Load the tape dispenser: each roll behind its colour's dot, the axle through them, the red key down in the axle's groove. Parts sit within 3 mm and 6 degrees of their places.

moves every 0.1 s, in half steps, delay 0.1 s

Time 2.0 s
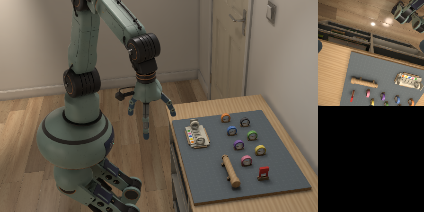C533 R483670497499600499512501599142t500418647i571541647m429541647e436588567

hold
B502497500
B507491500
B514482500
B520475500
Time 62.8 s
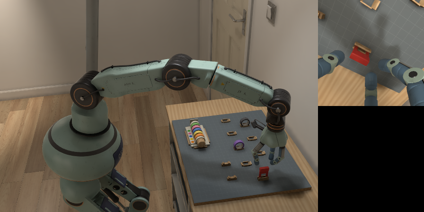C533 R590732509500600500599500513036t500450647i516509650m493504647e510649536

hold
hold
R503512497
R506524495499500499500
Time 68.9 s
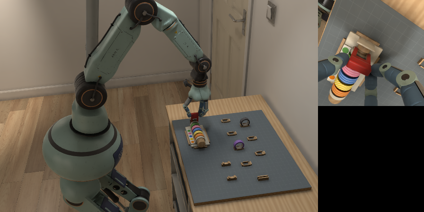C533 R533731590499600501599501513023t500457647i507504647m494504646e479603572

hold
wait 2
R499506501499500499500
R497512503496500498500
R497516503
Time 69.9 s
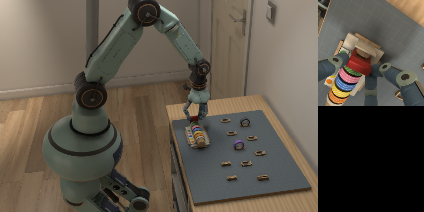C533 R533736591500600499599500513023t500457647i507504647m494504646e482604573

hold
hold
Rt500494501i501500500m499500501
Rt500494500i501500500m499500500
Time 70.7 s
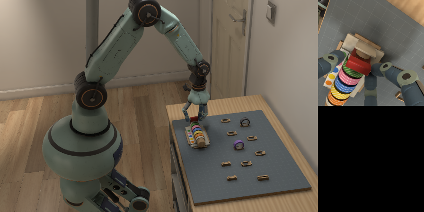C533 R533737591501600499599500513030t500449647i508504647m493504646e482605574

Rt500496499
hold
hold
R504492502t500512500i527516500m473516501
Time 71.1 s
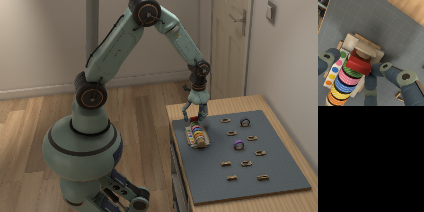C533 R533737591501600499599500513033t500444646i507504647m492504646e482605574

R507478502t500501500i535520500m465521501
R506454500t500486500i542524500m458525500
R503434500t500470500i542524499m458525499
R500426500t500475500i532518498m468518498
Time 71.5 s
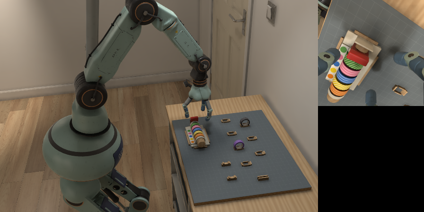C533 R534730591501600498599500513095t500438647i545526649m455526649e480603573

R500428500t500487500i519511498
R501442501t500496500m493504498
R501460501t500498499
R500482500
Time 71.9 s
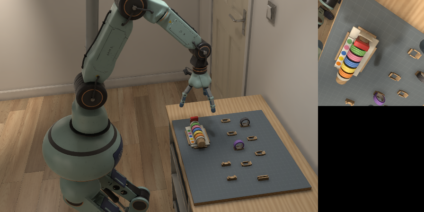C533 R534716591501600499599499513142t500419647i571541647m429540647e471597570

R500496500t500499500
hold
hold
hold
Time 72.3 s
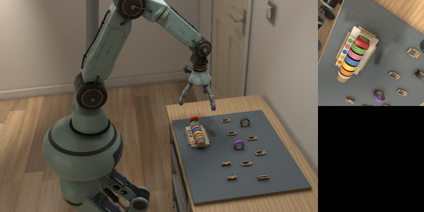C533 R534715591501600498599500513142t500417647i571541647m429541647e470596570

hold
hold
hold
hold
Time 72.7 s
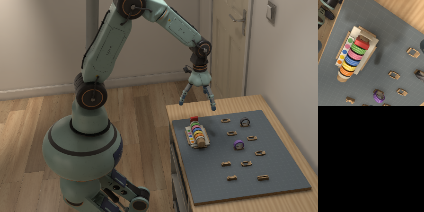C533 R534715591501600498599500513142t500418647i571541647m429541647e470596570

hold
hold
hold
hold
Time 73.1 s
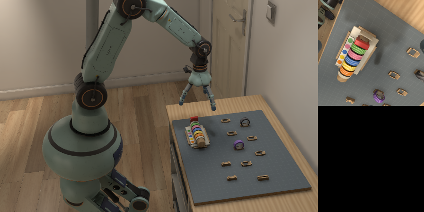C533 R534715591501600498599500513142t500418647i571541647m429541647e470596570

done
